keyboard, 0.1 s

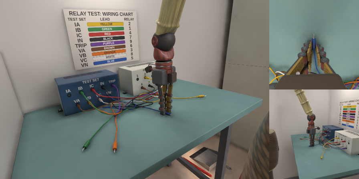R 104 290 562, 0 100 0, -72 0 -69, 11. Base. Camera 309, -2 32 95, 100 7 0

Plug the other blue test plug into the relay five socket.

> d1 r5 w1 x5
